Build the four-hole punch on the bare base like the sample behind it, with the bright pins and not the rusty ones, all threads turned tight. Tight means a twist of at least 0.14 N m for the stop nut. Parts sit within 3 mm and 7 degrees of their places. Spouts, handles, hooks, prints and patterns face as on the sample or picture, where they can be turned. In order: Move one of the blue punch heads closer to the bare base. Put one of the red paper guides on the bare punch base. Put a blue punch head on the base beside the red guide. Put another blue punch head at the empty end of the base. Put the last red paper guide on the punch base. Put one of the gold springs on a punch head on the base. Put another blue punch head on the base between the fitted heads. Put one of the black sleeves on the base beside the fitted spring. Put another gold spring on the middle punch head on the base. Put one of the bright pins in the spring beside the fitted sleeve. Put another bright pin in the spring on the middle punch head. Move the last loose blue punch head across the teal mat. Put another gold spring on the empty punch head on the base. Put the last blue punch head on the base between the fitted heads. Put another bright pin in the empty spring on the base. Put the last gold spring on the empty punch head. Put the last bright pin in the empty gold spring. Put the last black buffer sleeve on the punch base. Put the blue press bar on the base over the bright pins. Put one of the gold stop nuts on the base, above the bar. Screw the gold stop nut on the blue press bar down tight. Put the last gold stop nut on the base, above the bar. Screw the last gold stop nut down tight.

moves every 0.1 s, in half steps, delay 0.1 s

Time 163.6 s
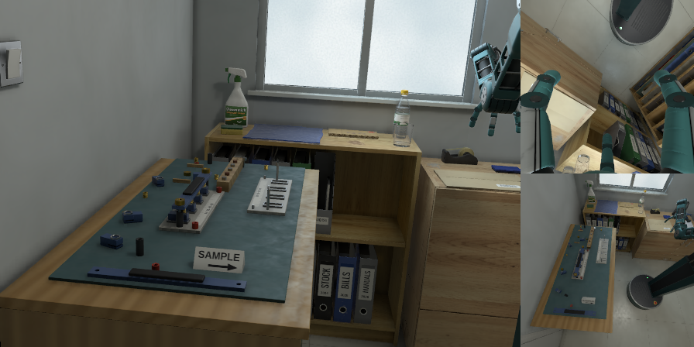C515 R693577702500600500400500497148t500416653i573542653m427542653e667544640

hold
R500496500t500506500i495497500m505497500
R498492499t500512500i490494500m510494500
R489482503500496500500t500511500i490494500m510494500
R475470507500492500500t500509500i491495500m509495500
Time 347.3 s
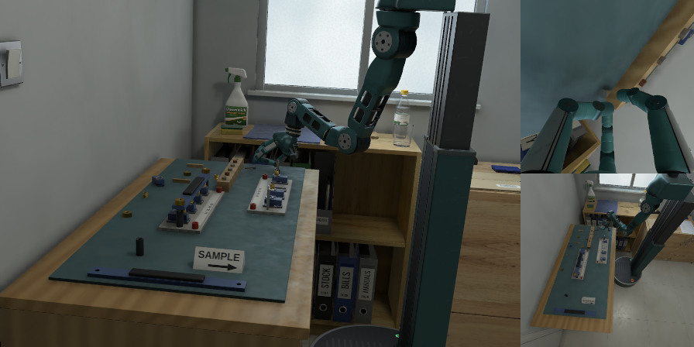C515 R501627749423564502436423501020t500505636i522513653m478512652e577592700

R494524500t500507495
R498518499t500508491
R501512498t500507494
R500506500t500507494
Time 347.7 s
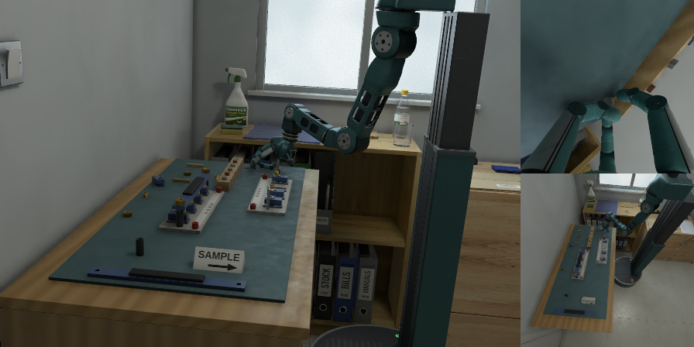C515 R500631749423564502436423502027t500515627i522513653m478512652e577592700

Rt500506494
Rt500506494
Rt500506493
Rt500506493
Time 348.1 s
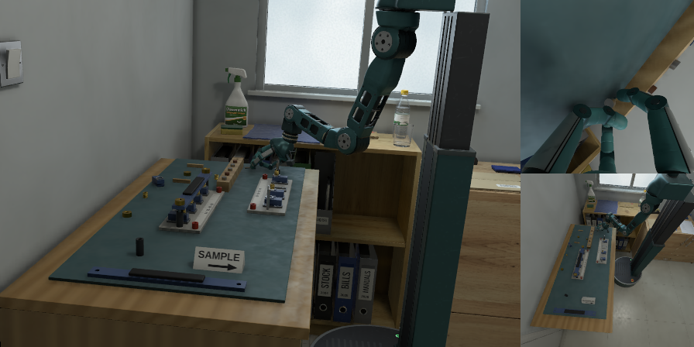C515 R500631749423564502436423502032t500523620i522513653m478512652e578592700

Rt500505493
hold
Rt500502496
Rt500501497
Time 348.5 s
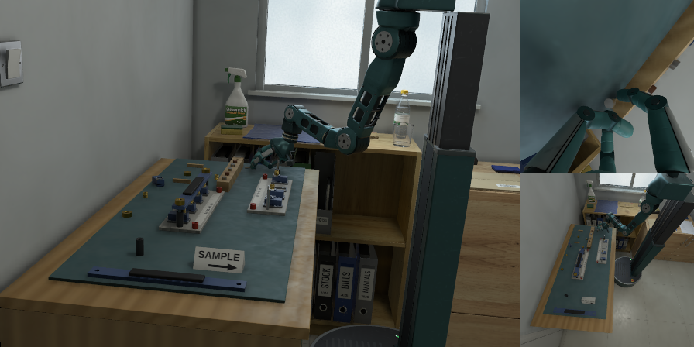C515 R500631749423564502436423502035t500527613i522513653m478512652e578592700

Rt500501497i497498501m503498501
Rt500501497
Rt500501497
Rt500501497i497498500m503498500
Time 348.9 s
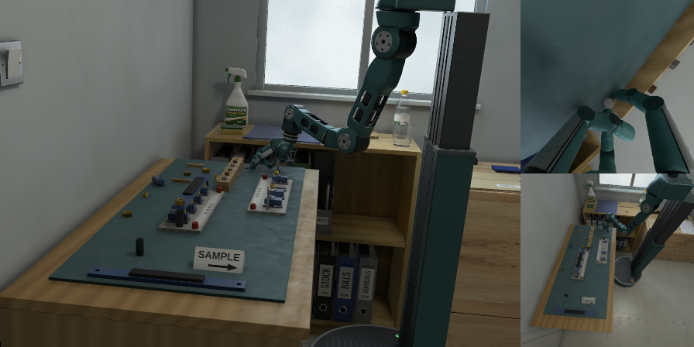C515 R500631749423564502436423502032t500529609i519511654m481511653e578592700

Rt500501497
Ri497498500m503498500
Ri497498500m503498500
Ri497498500m503498500
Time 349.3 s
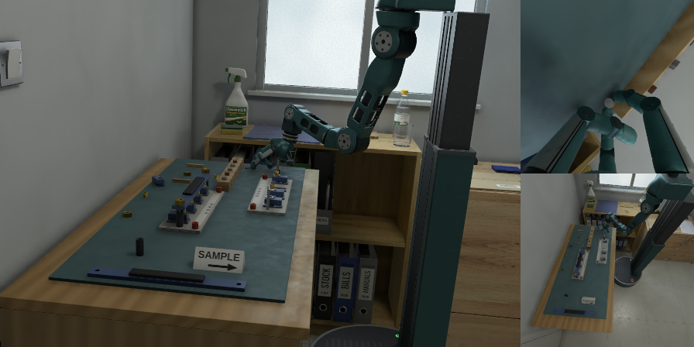C515 R500631749423564502436423502028t500530606i516509654m484509653e578592700

Ri496498499m504498499
Ri496498499m504498499
Ri496498499m504498499
Ri496498499
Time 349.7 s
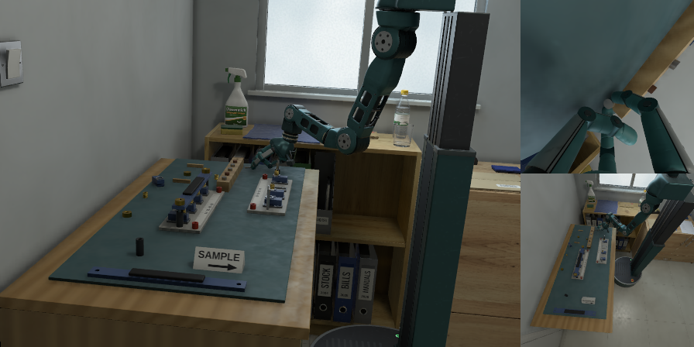C515 R500631749423564502436423502025t500530606i514508654m486508654e578592700

hold
Ri495497498m504498499
R500500500
R500498500i494497497m505497498
R500494500
